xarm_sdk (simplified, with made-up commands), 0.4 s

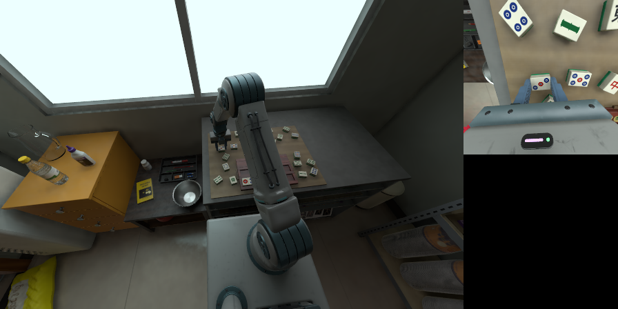R 589 139 34, 0 0 -100, 10 -99 0, 39. Base. Camera -3 142 735, 61 -7 -79, -11 -99 0
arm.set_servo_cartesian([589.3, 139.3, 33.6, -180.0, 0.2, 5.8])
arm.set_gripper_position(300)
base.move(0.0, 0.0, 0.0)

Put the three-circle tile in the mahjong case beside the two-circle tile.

arm.set_servo_cartesian([579.6, 132.6, 67.1, -180.0, 0.3, 2.2])
arm.set_gripper_position(223)
base.move(-0.1, 0.0, 0.0)
